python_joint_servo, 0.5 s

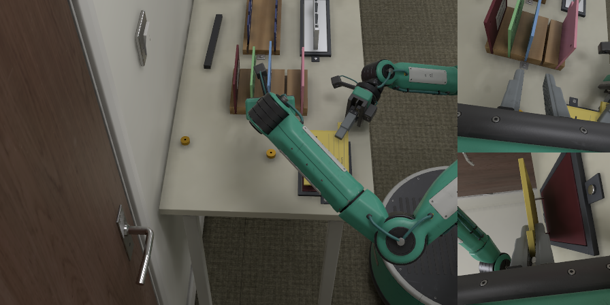R joints -10 -3 -23 121 -135 53 35, 456 74 63, 50 84 -22, -2 -24 -97, 6. L joints 52 30 -43 92 -88 77 -41, 630 64 170, 0 -76 -65, -100 -4 6, 26. Torso joints 602. Base. Camera 606 1165 1345, 8 -62 -78, -100 -6 -5
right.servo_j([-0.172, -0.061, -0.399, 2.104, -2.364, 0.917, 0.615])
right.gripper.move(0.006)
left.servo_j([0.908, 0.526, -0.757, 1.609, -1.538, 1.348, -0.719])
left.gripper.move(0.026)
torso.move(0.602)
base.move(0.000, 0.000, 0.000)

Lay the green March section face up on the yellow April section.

right.servo_j([-0.181, -0.049, -0.401, 2.080, -2.340, 0.886, 0.585])
right.gripper.move(0.000)
left.servo_j([0.982, 0.288, -0.815, 1.328, -1.610, 1.287, -0.874])
